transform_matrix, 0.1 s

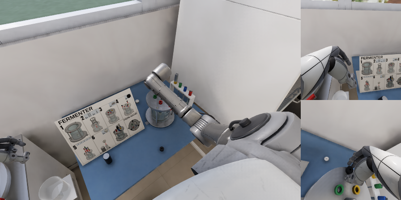R 673 -443 968, -1 -1 -100, 94 -35 -1, 33, tips 15 26 134, 26 75 136, 7 75 135, -11 43 71. L 538 203 1123, 12 -56 -82, -98 -20 0, 18, tips 16 -27 122, 18 -75 123, 7 -47 80, -11 -43 71. Base. Head -34 48. Camera 121 -43 1617, 55 -37 -74, -56 -83 0
right matrix: 0.351 0.936 -0.015 0.673 0.936 -0.351 -0.013 -0.443 -0.017 -0.010 -1.000 0.968; gripper: 0.033; thumb: 0.015 0.026 0.134; index: 0.026 0.075 0.136; middle: 0.007 0.075 0.135; ring: -0.011 0.043 0.071
left matrix: 0.167 -0.979 0.119 0.538 -0.805 -0.205 -0.557 0.203 0.570 -0.003 -0.822 1.123; gripper: 0.018; thumb: 0.016 -0.027 0.122; index: 0.018 -0.075 0.123; middle: 0.007 -0.047 0.080; ring: -0.011 -0.043 0.071
base: 0.000 0.000 0.000
head: -0.592 0.838

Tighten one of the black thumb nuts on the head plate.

right matrix: -0.148 0.989 -0.003 0.674 0.989 0.148 -0.002 -0.444 -0.002 -0.003 -1.000 0.968; gripper: 0.027; thumb: 0.016 0.030 0.134; index: 0.025 0.070 0.136; middle: 0.007 0.071 0.135
left matrix: 0.167 -0.979 0.120 0.538 -0.805 -0.205 -0.557 0.203 0.570 -0.004 -0.822 1.123; gripper: 0.017; ring: -0.011 -0.044 0.071
head: -0.591 0.838
